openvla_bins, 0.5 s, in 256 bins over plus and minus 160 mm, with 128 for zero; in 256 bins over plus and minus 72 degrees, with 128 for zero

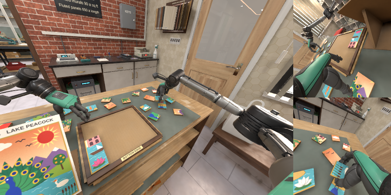R 85 -1 669, -24 83 50, -3 -52 85, 52, tips 15 13 124, 24 79 125, 7 79 125, -10 40 62, -21 39 56. L -335 97 455, 2 82 57, -100 0 4, 96, tips 15 11 123, 24 -105 125, 6 -105 125, -10 -40 66, -21 -39 59. Base. Camera 406, 7 -85 -52

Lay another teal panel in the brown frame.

102 170 52 134 55 84 98 127 128 128 128 128 128 128 128 128 128 128 126 128 129 126 33 115 138 136 66 99 255 128 128 128 128 128 128 128 128 128 128 128 128 128 128 128 128 128 128
